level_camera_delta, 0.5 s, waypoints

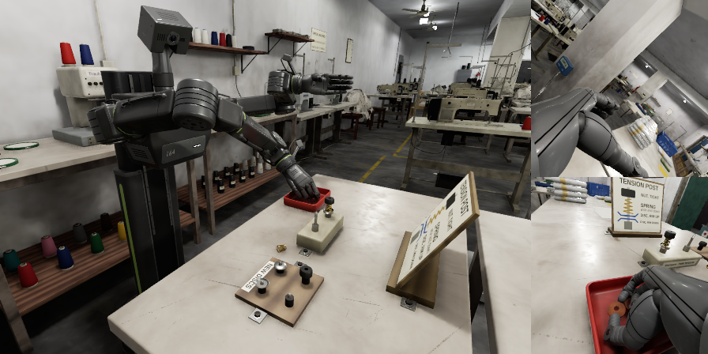R 149 343 764, 50 85 14, 31 -3 -95, 10, tips 14 23 91, 15 54 93, 5 37 55, -8 34 50, -18 34 45. L 207 10 850, 45 0 -89, -89 2 -45, 81, tips 13 10 103, 18 -89 104, 3 -90 105, -11 -90 102, -24 -88 86. Base. Camera 348, 0 34 94, 100 0 0

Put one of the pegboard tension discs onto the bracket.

R495491498499501499510t499494500i499509499m500500505r500500504l500500503 L500500500500500499500 B500500500
